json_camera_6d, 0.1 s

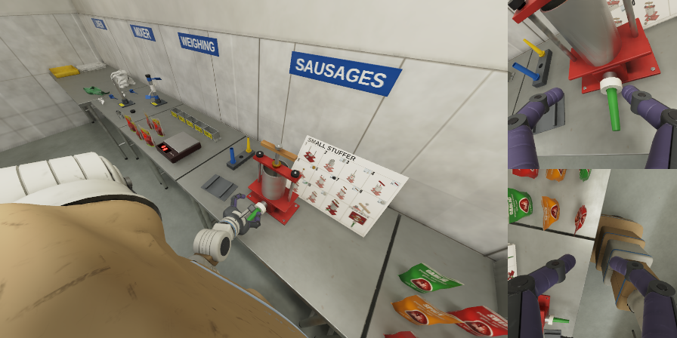R 411 274 184, 0 71 70, -52 60 -61, 38, tips 0 -27 146, 0 27 147. L -13 133 611, 35 -18 92, 68 73 -11, 66, tips 0 41 146, 0 -41 147. Base. Head 40 45. Camera 731, 0 -71 -71
{"right": {"position": [0.411, 0.274, 0.184], "rotation": [0.854, 0.368, -0.369, -0.521, 0.599, -0.608], "gripper": 0.038, "thumb": [0.000, -0.027, 0.146], "index": [0.000, 0.027, 0.147]}, "left": {"position": [-0.013, 0.133, 0.611], "rotation": [0.648, -0.659, -0.382, 0.675, 0.729, -0.113], "gripper": 0.066, "thumb": [0.000, 0.041, 0.146], "index": [0.000, -0.041, 0.147]}, "base": [0.000, 0.000, 0.000], "head": [0.706, 0.787]}

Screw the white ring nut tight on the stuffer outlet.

{"done": true}
